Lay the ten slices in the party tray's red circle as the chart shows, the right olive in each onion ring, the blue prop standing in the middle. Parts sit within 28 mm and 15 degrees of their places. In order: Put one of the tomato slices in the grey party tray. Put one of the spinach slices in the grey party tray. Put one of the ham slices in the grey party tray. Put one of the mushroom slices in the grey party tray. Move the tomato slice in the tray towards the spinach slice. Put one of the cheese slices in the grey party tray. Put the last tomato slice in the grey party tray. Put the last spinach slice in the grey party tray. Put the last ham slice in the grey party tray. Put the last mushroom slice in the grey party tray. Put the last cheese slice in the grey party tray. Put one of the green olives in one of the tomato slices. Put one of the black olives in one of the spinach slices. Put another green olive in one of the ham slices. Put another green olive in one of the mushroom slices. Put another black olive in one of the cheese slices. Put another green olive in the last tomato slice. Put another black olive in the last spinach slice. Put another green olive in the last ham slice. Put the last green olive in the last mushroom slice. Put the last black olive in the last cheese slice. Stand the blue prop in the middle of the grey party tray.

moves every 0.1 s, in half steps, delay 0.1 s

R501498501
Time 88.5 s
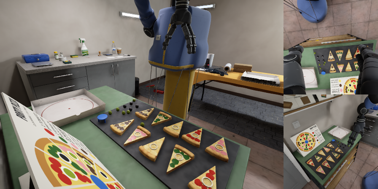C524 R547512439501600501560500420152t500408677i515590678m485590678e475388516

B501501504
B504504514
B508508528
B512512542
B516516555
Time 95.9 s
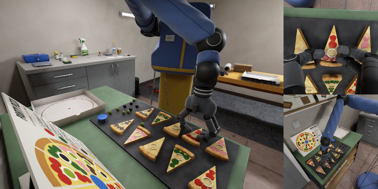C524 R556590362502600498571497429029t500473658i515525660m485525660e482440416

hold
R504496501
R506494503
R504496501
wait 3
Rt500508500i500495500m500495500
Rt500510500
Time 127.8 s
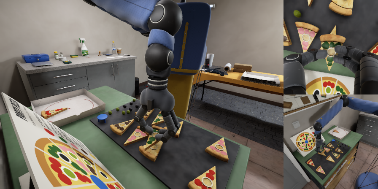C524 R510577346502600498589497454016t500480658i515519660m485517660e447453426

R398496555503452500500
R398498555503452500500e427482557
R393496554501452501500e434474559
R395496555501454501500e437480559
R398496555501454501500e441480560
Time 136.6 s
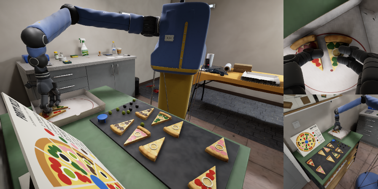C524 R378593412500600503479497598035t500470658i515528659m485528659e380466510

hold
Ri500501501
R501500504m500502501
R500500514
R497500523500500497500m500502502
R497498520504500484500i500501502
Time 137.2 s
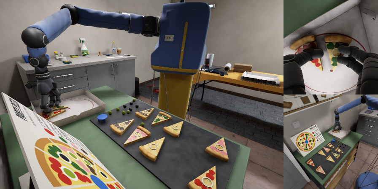C524 R378593413500600503479497598035t500470658i515528659m485528659e379466512

R496496510507500470500i500501501
R496494501510500462500m500500499
R497496500509500463500e512512455
R500496500505500476500m500499499
R503498500500500494500
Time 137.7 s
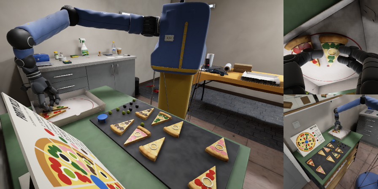C524 R377592415524597508478497598036t500470658i515528659m485529660e380468508

R506500503497500514500
R507502504493500530500
R508502503491500537500i500502502
R508500503491500537500
R508494500493500524500
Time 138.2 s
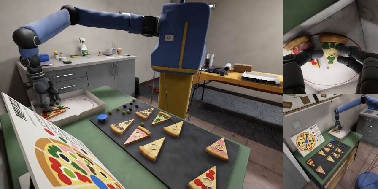C524 R377593415510599505479497598036t500470658i515528660m485528660e379467512

R506488500i500502501
R501484501i500500499
R501484501
R503488503i500499499
R504492501
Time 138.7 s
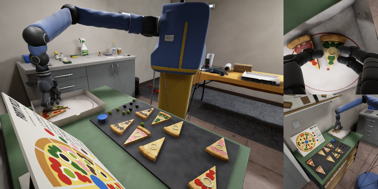C524 R377591415500600502479498598036t500470658i515529660m485528660e379465514

hold
hold
R501486501
R504472501
R518456496
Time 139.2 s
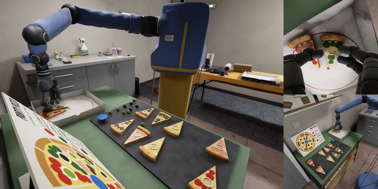C524 R377590415500600503479497598036t500470658i515529660m485528660e379465515

R537450489
R565458478501498501500e510480470
R594476470501494501500e515482455
R611486462501492499500e519486442
R615494460501490499500
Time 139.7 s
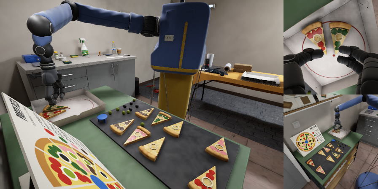C524 R390580410499600502477498597036t500470658i515529660m485528660e380460511

R616496462500490500500
R618496463500490500500
R615496463499490499500e529498430
R616498462500488497500e533498425
R616496462500488497500e536498425
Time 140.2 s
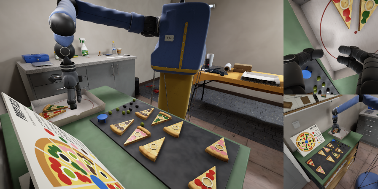C524 R420580400499600503468497595036t500470658i515529660m485528660e387458493

R616496462499490499500e539502425
R615496463500490500500e540500427
R616498462500488500500e548494423
R615498460499488499500e562472417
R616498462499490499500e566472419
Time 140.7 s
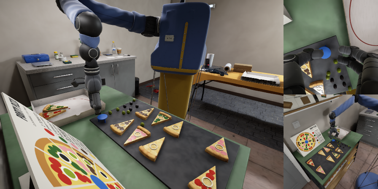C524 R450580389499600503459497591036t500470658i515529660m485528660e398456472

R616494462500490500500e564486423
R616496462500490500500e563504424
R615496463499490499500e566508427
R615498463499488499500e569508430
R618498463499488499500e576508429
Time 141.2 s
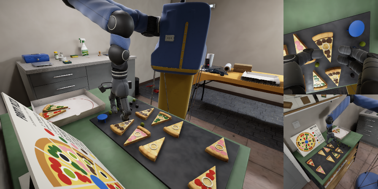C524 R483580377498600503449497586036t500470658i515529660m485528660e420452447

R616498462500490500500e579508432
R616498462500490500500e583510433
R616498462499490499500e583512439
R616494462499488499500e588508442
R616496462499488499500e591510444
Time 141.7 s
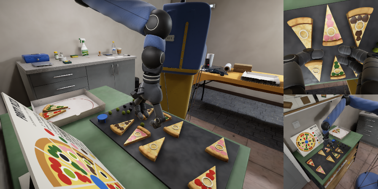C524 R511580367498600503442497581036t500470658i515529660m485528660e438452432

R616498462500490500500e597508447
R616498462500490500500
R618498463497488500500
R615498463497490500500
R615498463497490500500
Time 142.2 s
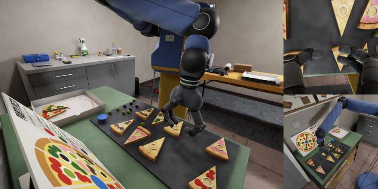C524 R541580356498600503434497575036t500470658i515529660m485528660e464454418

R612500463499490499500
R604504466499488499500
R587508471499490501500
R562516481499492501500
R541520488497494500500
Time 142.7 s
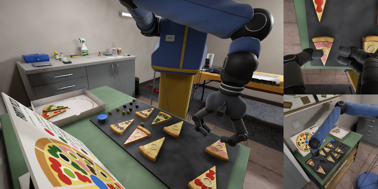C524 R569581346498600503427496568036t500470658i515529660m485528660e492457410

R518514496
hold
hold
hold
R501498501
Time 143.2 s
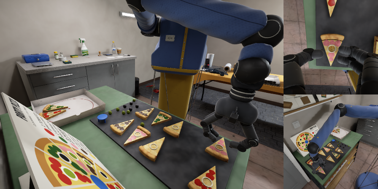C524 R574584344498600502425497566036t500470658i515529660m485528660e497460409

hold
hold
R500500503
hold
R500498503
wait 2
Rt500501500
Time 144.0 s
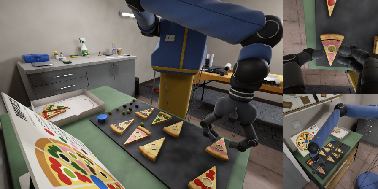C524 R574584345498600502425497566035t500471658i515529660m485528660e497460409

Rt500503499i500498499m500498499
Rt500501500i500499500m500499500
Rt500502499i500498499m500498499
Rt500503499i500497499m500497499
Rt500502500i500497500m500497500
Rt500500501i500499500m500500501
Rt500500501i500499501m500499501
hold
Rt500499500i500501500m500500501
Rt500501500i500499500
hold
Rt500501500i500499500m500499499
Rm500499499
hold
R500508503500498500500
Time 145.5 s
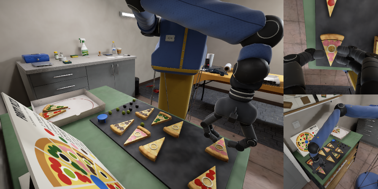C524 R574584345498600502425497566028t500474658i515525660m485525660e497460409

R500526503
R500534503500496500500
R501530501
R500518503500498500500
hold
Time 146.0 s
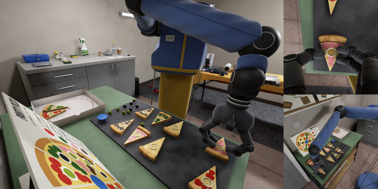C524 R574591345498600502424497564028t500474658i515525660m485525660e498464408

hold
Rt500499501m500501501
R501500501
Rt500507501i500496501m500492501
Rt500509501i500491501m500496501
Rt500504500i500495500m500495500
Rt500502500i500495500m500500499
